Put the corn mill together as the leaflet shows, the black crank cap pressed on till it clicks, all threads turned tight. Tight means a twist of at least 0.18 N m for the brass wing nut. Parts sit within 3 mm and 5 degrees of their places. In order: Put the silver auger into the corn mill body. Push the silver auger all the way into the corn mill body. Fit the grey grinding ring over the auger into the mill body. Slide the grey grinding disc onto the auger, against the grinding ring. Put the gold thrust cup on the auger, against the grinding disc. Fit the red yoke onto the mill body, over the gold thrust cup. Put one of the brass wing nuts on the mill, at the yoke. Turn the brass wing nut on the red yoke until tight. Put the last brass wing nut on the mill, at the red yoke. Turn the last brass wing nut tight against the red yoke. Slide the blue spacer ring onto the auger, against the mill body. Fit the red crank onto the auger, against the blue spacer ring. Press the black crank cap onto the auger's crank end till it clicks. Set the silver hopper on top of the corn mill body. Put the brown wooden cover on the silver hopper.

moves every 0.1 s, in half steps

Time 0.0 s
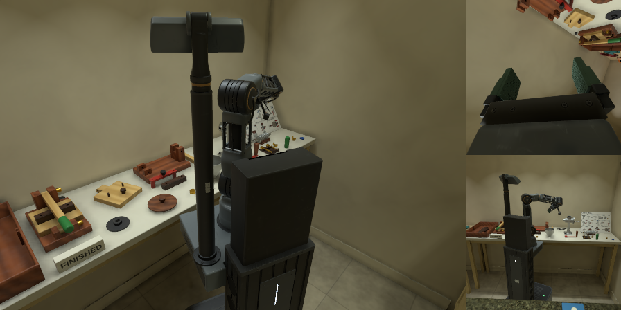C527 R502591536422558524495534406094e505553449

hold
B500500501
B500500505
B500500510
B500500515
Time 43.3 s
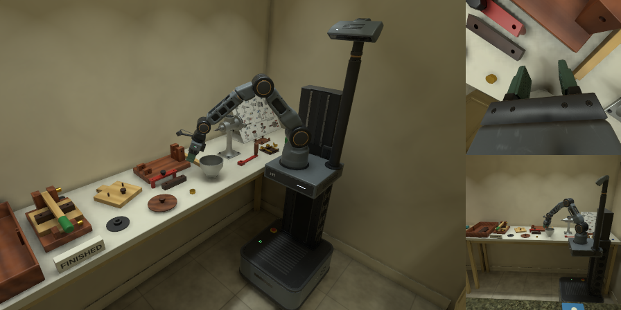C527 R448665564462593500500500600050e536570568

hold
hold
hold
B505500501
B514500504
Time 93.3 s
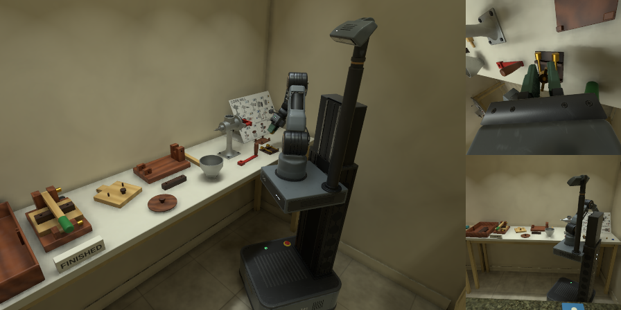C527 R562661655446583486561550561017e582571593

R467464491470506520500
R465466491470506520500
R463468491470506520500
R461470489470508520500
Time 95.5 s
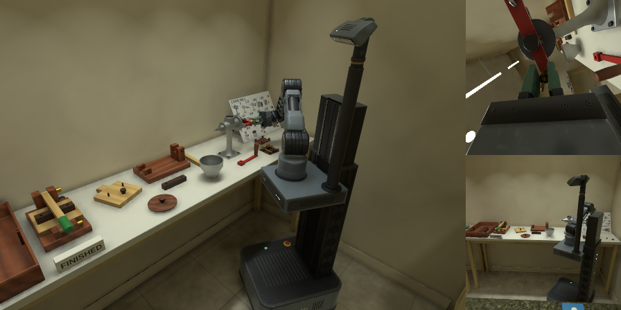C527 R534641645410509458518597482017e578581603

R491500487
R489500487
R493500491
R492500493
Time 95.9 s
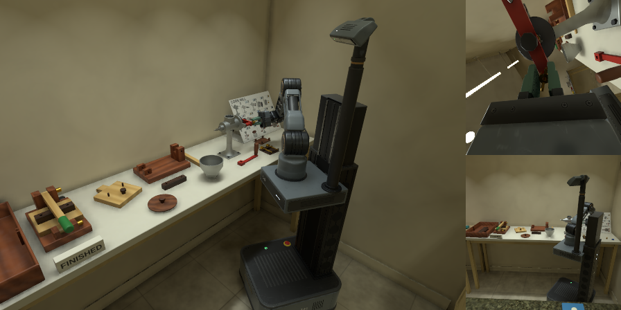C527 R532641642410509457518597482017e577579602

R493500491
R491500491
R493500491
R493500491
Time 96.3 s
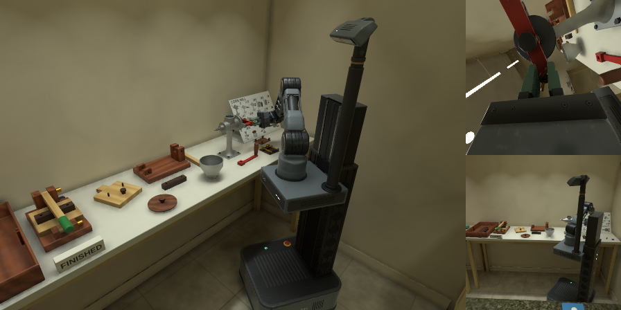C527 R531641641410509457518597482017e576578601

R492500493
hold
hold
R496500498498500498525
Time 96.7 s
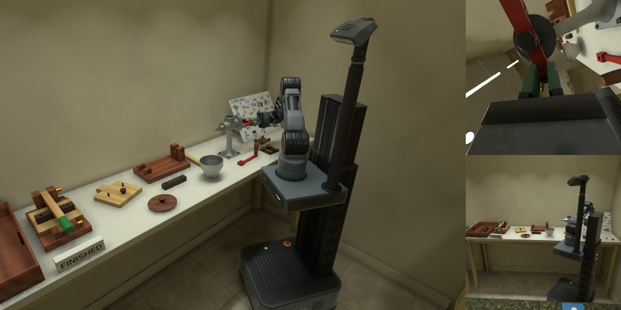C527 R530641640410509457518597482017e575578601

hold
R496500498500500500500
hold
hold
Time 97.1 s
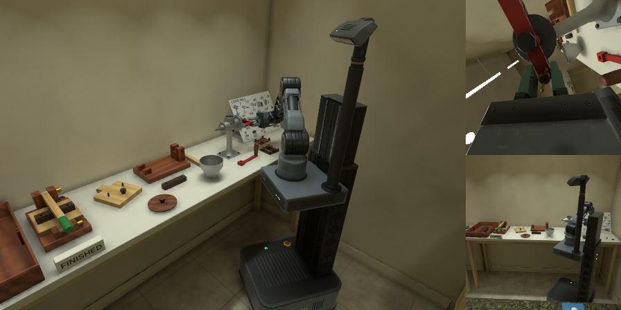C527 R530641640410509457518597482030e575578601

hold
hold
hold
R502502502502504498500
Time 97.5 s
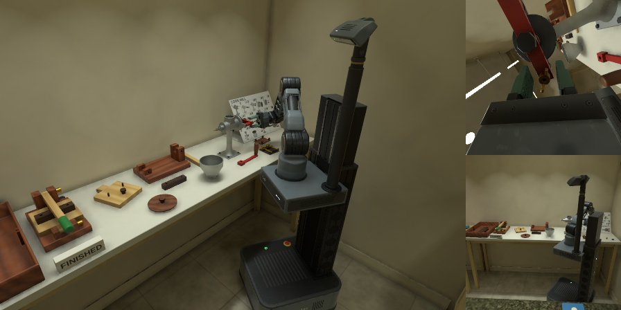C527 R530641640410509457518597482042e575578601

R504506506502514498500
R505506510504520496500
R507506513504520496500
R505506510502516496500
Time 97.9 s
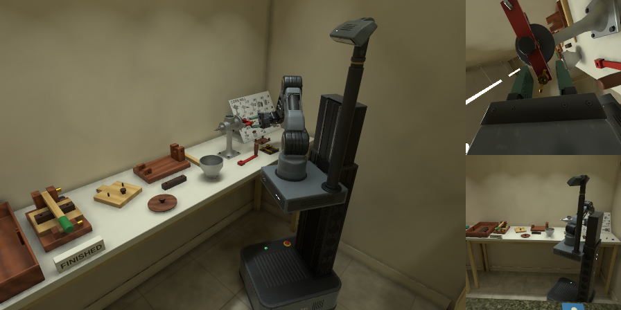C527 R531642642406512469518597482042e577576599

R502506506502512496500
R497508508502508498500
R491514517
R489522519
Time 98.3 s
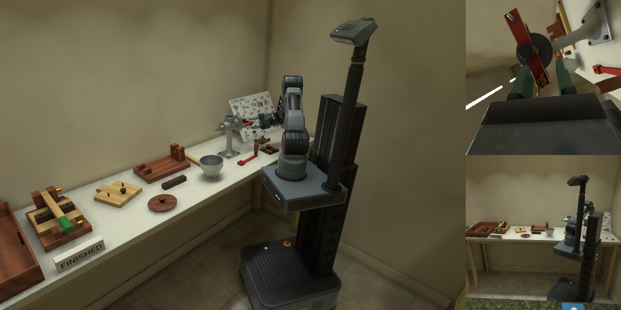C527 R530644644404514475519597482042e577576599

R491530511
R498528500
R507526492
R515522483
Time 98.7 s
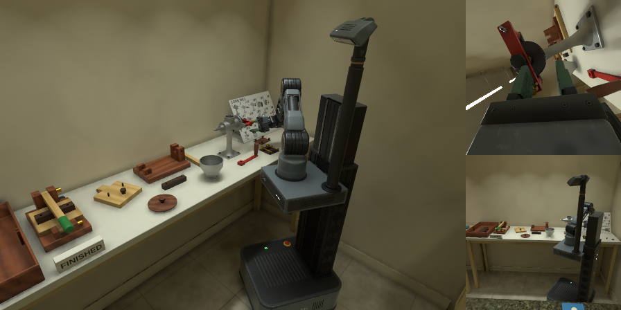C527 R530650645404514475519597482042e577580602

R522514476
R526502474
R528492472
R526484474
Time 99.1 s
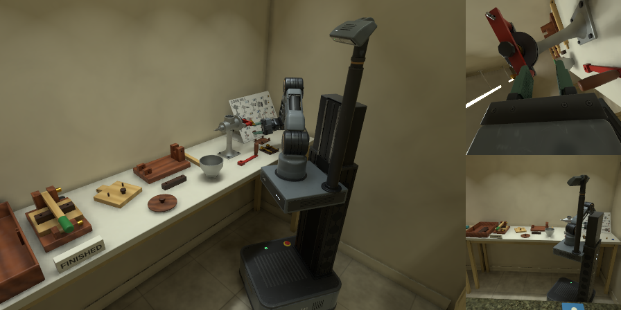C527 R535652640404514475519596481042e580578600

R520476479
R511472489
R502470498
R494472506
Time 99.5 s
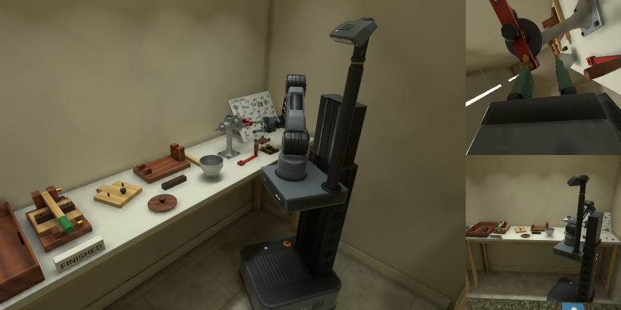C527 R538646637404514475519596482041e581574596

R485476513
R478482520
R472494524
R468508526
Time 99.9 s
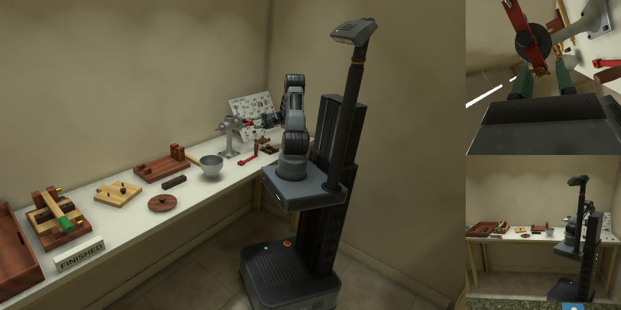C527 R534642641404514475519596482041e579574596

R468518526
R475524518
R485528511
R498530504
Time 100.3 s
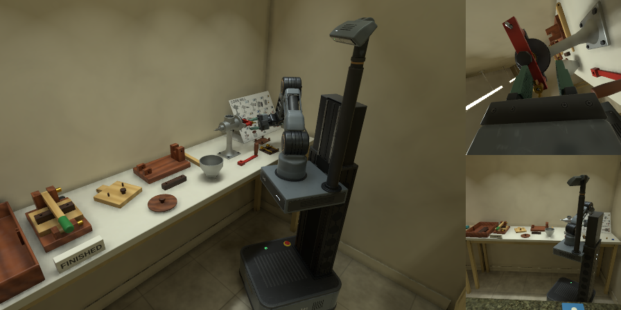C527 R529647645404514474519597482042e576578601

R506530494
R515524485
R522514478
R526504474
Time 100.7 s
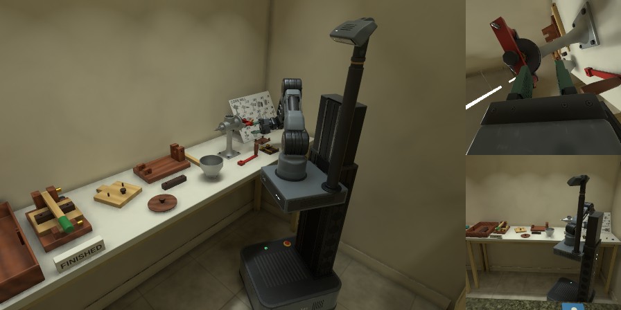C527 R532652643404514475519597482042e578580602

R526494472
R526484472
R522476478
R513472487
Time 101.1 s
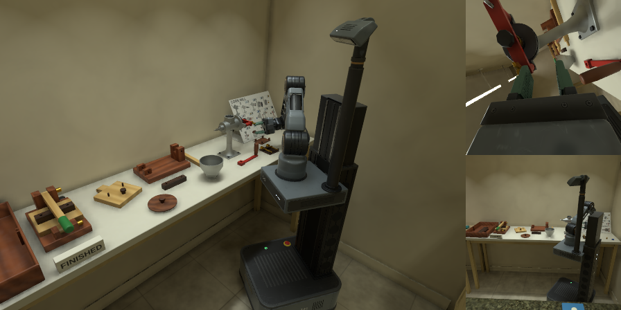C527 R537649637404514475519597482042e581576598

R504470496
R494472506
R485476513
R478482520
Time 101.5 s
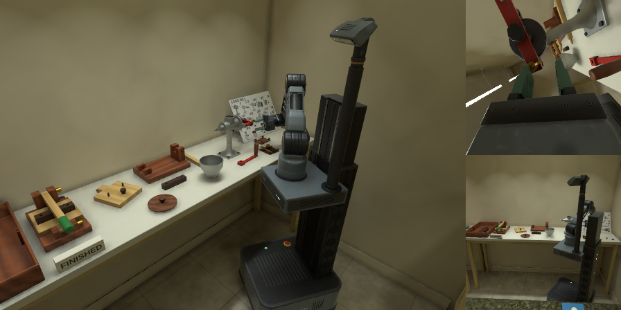C527 R536644638404514475519596482041e580573595

R472494524
R470506526
R470516524
R475524518
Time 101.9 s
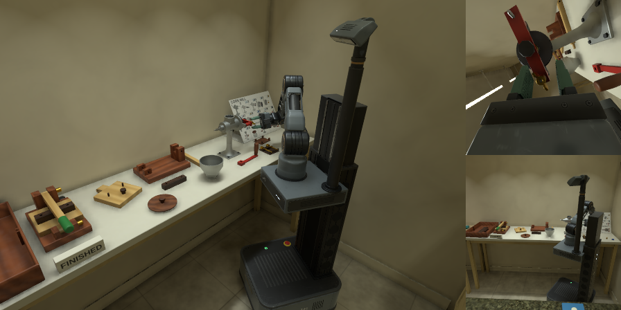C527 R531644644404514475519597482042e577576599

R483528513
R496530506
R504530496
R513524487
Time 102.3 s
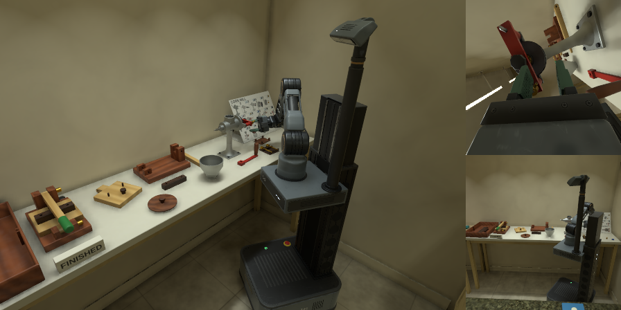C527 R529650645404514475518597482042e576580602

R522516478
R526506472
R528494472
R526484474
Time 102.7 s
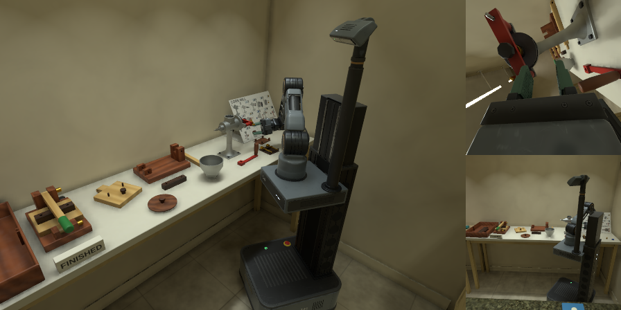C527 R534652640404514475519596481042e579578601

R522476478
R513472485
R504470494
R496472504
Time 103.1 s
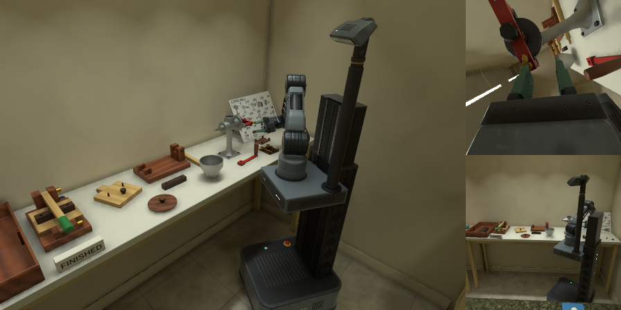C527 R537646636404514475519596481041e581574596

R487476513
R478482520
R474492524
R470504524
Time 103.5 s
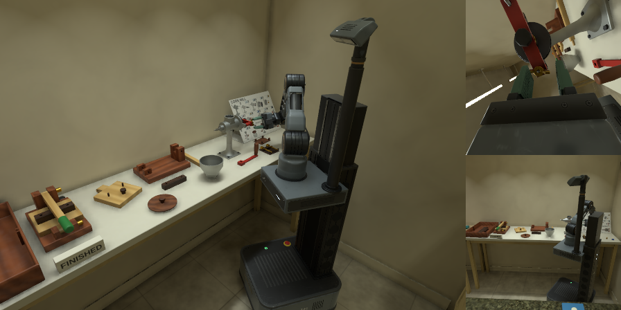C527 R534642641404514475519597482041e579574596

R470514520
R475522514
R483528509
R492524503
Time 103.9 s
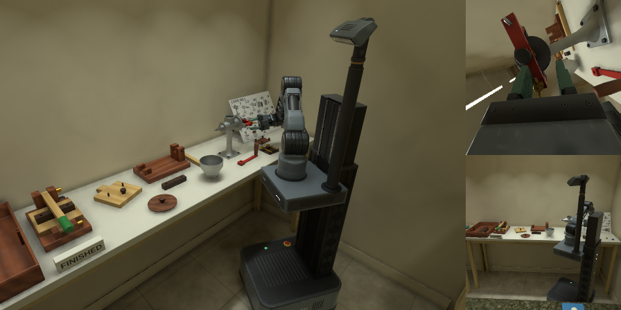C527 R529647644404513475518597482042e576577600

hold
hold
R500502500
hold
R500506500
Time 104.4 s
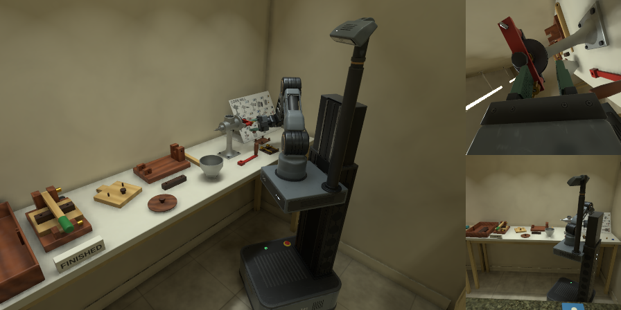C527 R528648644404513475518597482042e576578601

R502512496
R504514496
hold
hold
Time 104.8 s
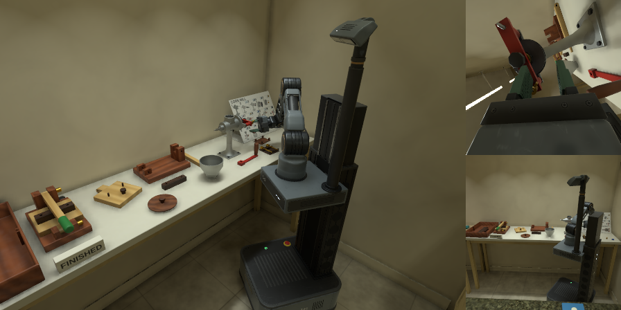C527 R529649644404513475518597481044e576579601

hold
R506510494
R509516491
R509514491
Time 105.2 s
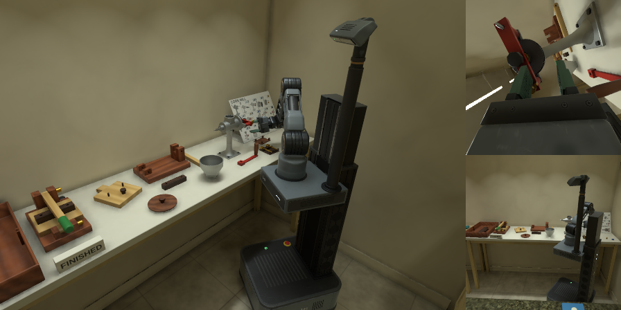C527 R529650644404513475518597481045e577579602

hold
hold
R509510491
R511512489502498500506
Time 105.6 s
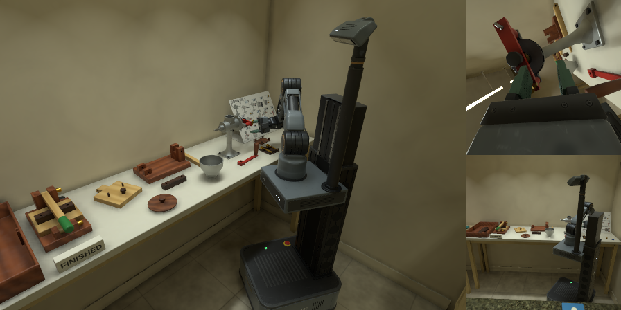C527 R530650643404513476518596480046e577579601

hold
hold
hold
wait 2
R514506505
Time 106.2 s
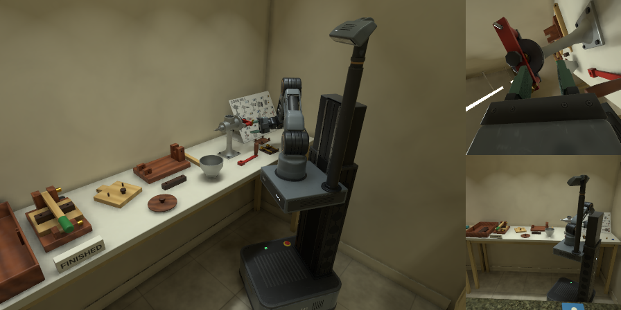C527 R530650643404513476518596480046e577579601

R520504522504496498500
R531502534511500491510
R539502541515502483500
R549506542520502477500
